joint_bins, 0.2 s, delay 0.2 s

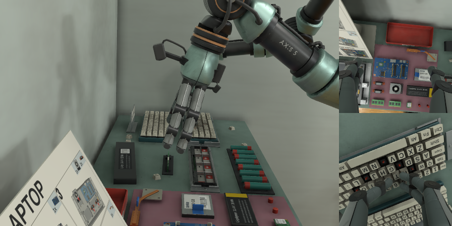R joints 5 39 71 46 -79 -83, 431 -495 851, 5 11 -99, 34 93 12, 13, tips 0 -14 144, 12 16 146, -12 16 146. L joints 17 0 108 0 -107 90, 538 239 1038, 31 0 -95, 0 -100 0, 126, tips 0 75 145, 12 -74 147, -12 -74 147. Torso joints 853. Base. Camera 577 953 1255, -4 -97 -26, -100 3 5

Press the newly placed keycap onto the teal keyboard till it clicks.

110 135 155 131 127 166 41 128 131 126 128 128 128 128 128 128 127 128 130 128 128 128 255 128 128 128 128 128 128 128 128 128 128 128 128 128
